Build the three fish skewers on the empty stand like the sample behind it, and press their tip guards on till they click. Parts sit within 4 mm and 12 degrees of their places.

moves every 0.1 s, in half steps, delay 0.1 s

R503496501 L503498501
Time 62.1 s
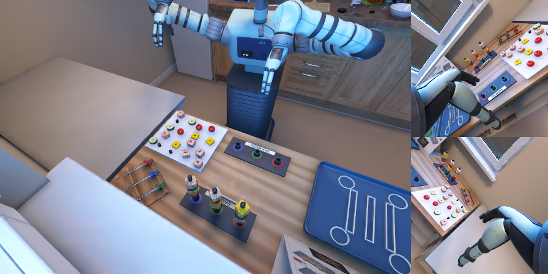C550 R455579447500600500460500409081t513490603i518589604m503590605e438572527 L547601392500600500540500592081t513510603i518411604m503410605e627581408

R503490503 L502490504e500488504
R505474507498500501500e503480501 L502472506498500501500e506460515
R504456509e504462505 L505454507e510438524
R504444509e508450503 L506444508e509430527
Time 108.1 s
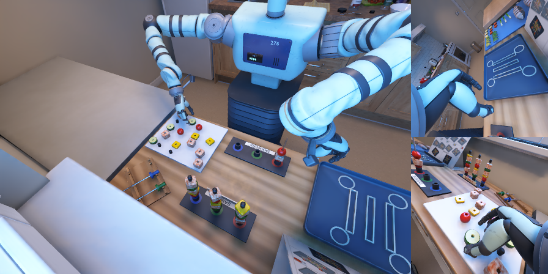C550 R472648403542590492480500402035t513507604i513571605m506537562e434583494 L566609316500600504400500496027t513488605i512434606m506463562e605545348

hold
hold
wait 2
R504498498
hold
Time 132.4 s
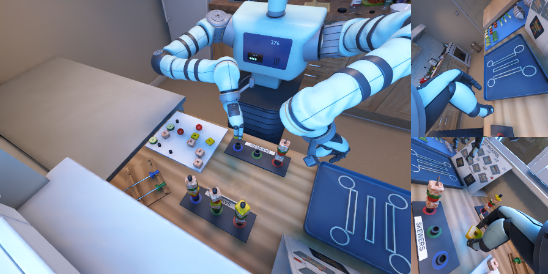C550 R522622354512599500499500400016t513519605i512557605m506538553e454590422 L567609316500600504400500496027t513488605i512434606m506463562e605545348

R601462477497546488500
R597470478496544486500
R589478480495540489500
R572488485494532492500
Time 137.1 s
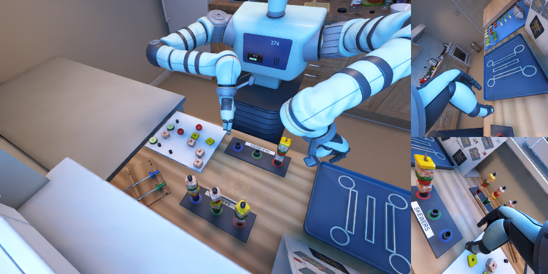C550 R509625367506599513481514403026t513513604i512566606m506537562e449582426 L567609316499600505400500496027t513488605i512434606m506463562e605545348

R385516505516468528500
R398524469509466531500
R411528438501464534500
R424532417493462535500
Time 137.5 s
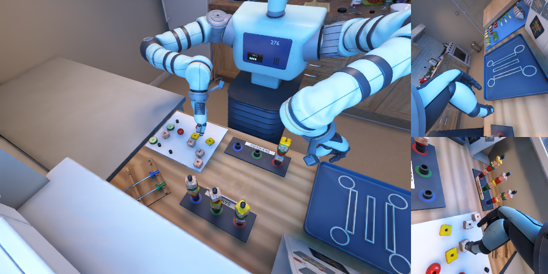C550 R481629365479595522505523403026t513512604i512566606m506537562e443587435 L567609317500600504400500496027t513488605i512434606m506463562e605545348

R435534408486462534500
R441534406481460532500
R440534408478460531500
R443534416478460529500
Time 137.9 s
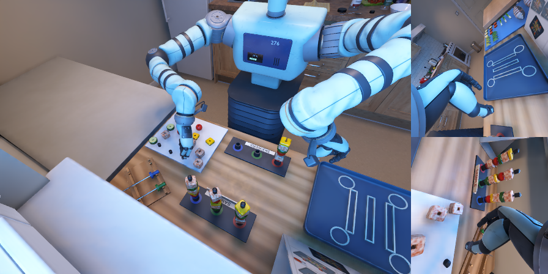C550 R465637344453588503528518406026t513512605i512566606m506537562e448596430 L567609316499600504400500496027t513488605i512434606m506463562e605545348

R447532427480462526500
R454536443487468521500
R466536460492476517500
R478526479494484511500
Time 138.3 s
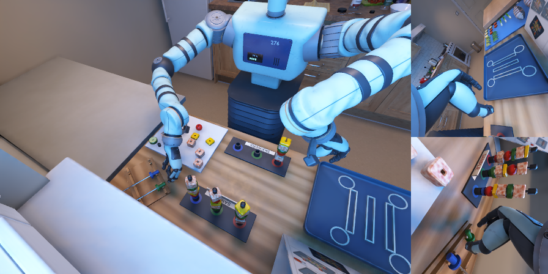C550 R454644330441579482547515413026t513512605i512566606m506537562e451601428 L567609316499600504400500496027t513488605i512434606m506463562e605545348

R490514491497492508500
R498504496
hold
hold
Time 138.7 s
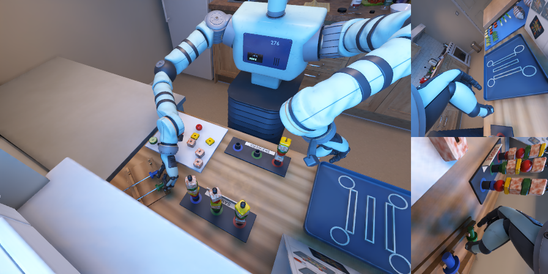C550 R451649326438575476552517416026t513512605i512566606m506537562e452603427 L567609316500600504400500496027t513488605i512434606m506463562e605545348

hold
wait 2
R503496503
hold
R503498501
